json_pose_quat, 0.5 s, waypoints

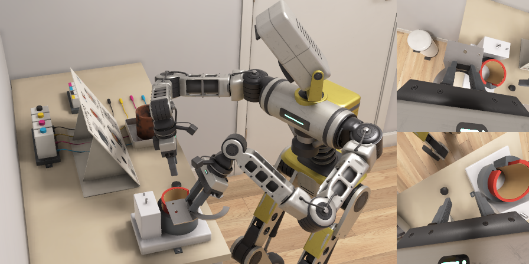R 423 -214 153, -8 16 -98, 64 76 7, 56. L 536 -5 203, 51 -25 -82, -44 -90 0, 29. Base. Camera 1419 961 1355, -56 -60 -57, -73 68 1
{"right": {"position": [0.423, -0.214, 0.153], "rotation": [0.066, -0.337, -0.937, -0.062], "gripper": 0.056}, "left": {"position": [0.536, -0.005, 0.203], "rotation": [0.067, 0.930, -0.215, 0.290], "gripper": 0.029}, "base": [0.000, 0.000, 0.000]}

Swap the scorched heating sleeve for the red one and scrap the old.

{"right": {"position": [0.383, -0.255, 0.085], "rotation": [0.016, -0.178, -0.984, -0.012]}, "left": {"position": [0.541, -0.123, 0.196], "rotation": [0.068, 0.929, -0.215, 0.292], "gripper": 0.000}}
